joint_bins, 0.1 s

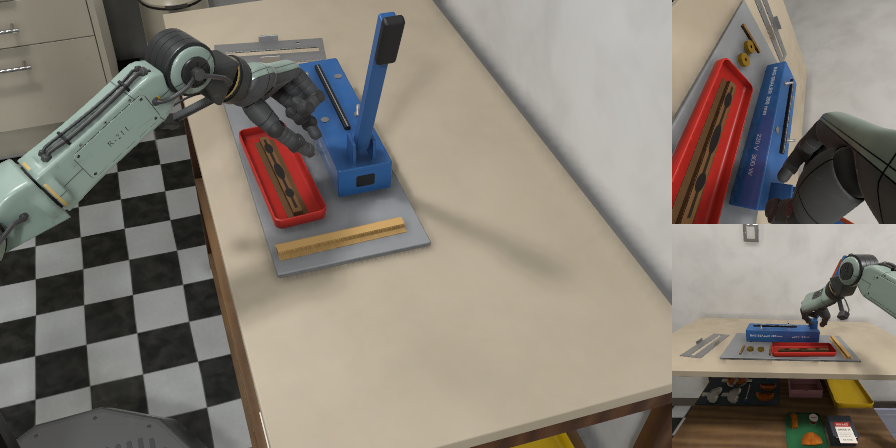R joints -24 -13 124 -5 -60 -49, 511 147 121, 54 -34 -77, 52 86 -1, 11, tips 20 35 148, 21 78 150, 8 53 90, -13 48 79. Torso joints 711. Camera 263 -754 838, 22 69 -69, 95 -31 -1

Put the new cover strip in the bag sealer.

142 129 128 153 125 100 25 128 128 128 128 128 128 128 128 128 128 128 128 128
